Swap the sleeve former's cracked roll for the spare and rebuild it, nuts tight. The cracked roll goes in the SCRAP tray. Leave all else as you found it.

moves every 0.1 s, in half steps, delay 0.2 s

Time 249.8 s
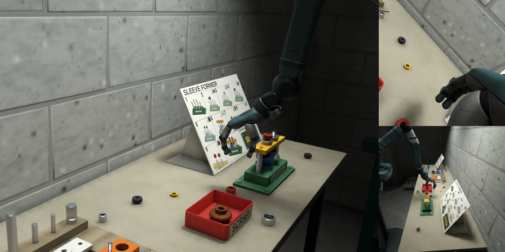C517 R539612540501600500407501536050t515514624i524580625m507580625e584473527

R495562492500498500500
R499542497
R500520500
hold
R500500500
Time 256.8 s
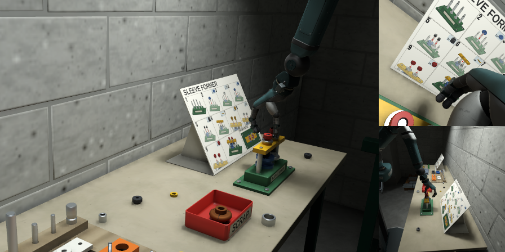C517 R564601580513598488429518569057t517508625i524580625m507580625e606463545

R532500544500514500500t494506499
R551500516500510500500t491503500
R551500484t493499500
R527500458502498501500t498497500
R498502448500492500500t501496501
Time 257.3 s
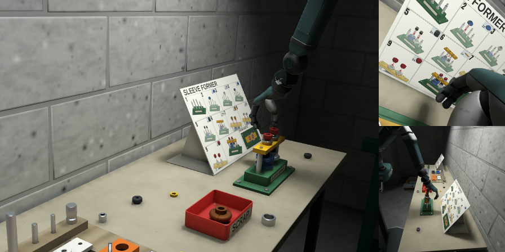C517 R570601587511598487435517574048t512518624i524580625m507580625e609463548

R468502460500488500500t504495501
R449500484500488500500t507498501
R450500517t508502500
R467500543500502500500t505506500
R501500554500510500500t501508500
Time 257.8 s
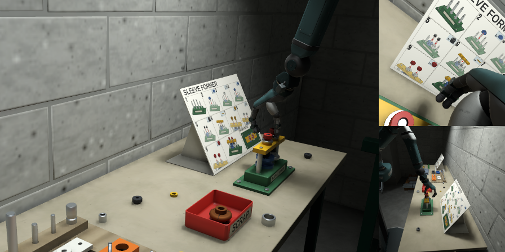C517 R564601580513598488429517569059t516506624i524580625m507580625e605463545

R529500545500512500500t496508500
R549500515500510500500
R550500486500506500500t492500500
R530502457500498500500t494496500
R502504445500492500500t497492501
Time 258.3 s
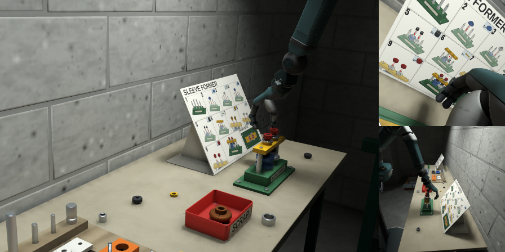C517 R569601588511598487435518574044t517522624i524580625m507580625e608464548

R470502457500488500500t502491501
R448500481500488500500t507495501
R450500517502494501500t508500500
R467500543502502501500t506505500
R501500554500510500500t502508500
